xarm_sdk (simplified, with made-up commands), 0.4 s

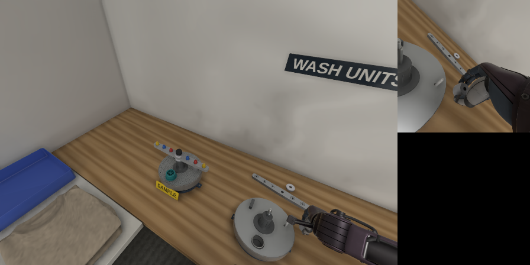R 511 -114 114, 0 0 -100, 100 -2 0, 24, tips 13 20 105, 20 56 105, 5 57 105, -8 34 49, -18 34 44. Base. Camera 124 42 695, 66 40 -63, 52 -85 0
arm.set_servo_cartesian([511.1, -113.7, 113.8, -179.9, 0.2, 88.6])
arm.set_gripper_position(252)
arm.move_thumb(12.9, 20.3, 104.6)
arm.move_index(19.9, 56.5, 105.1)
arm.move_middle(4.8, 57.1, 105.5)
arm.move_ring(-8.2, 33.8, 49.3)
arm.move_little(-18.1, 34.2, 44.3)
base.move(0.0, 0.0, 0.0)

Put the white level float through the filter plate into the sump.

arm.set_servo_cartesian([508.6, -66.9, 132.5, -179.9, 0.1, 89.1])
arm.set_gripper_position(94)
arm.move_thumb(13.8, 39.3, 99.6)
arm.move_index(18.9, 48.6, 103.2)
arm.move_middle(4.5, 47.2, 101.6)
arm.move_ring(-8.2, 34.8, 47.9)
arm.move_little(-17.9, 34.6, 42.9)
